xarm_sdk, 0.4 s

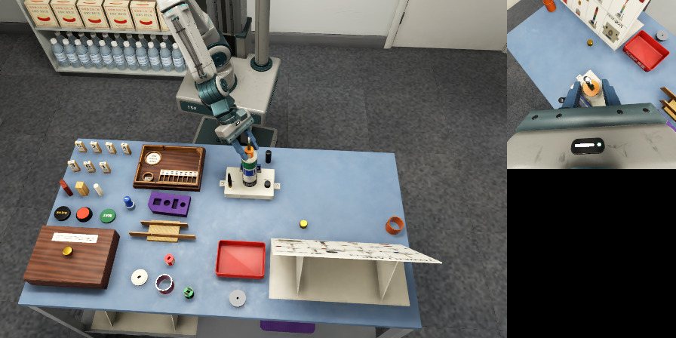R 425 224 210, 28 54 -79, 88 -47 0, 40. Base. Camera 1119 402 1234, -52 -12 -84, -23 97 0
arm.set_servo_cartesian([425.4, 223.9, 210.1, -179.9, -37.5, 62.1])
arm.set_gripper_position(306)
base.move(0.0, 0.0, 0.0)

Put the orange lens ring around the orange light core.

arm.set_servo_cartesian([420.1, 215.7, 222.9, -179.9, -37.5, 62.0])
base.move(0.1, 0.0, 0.0)
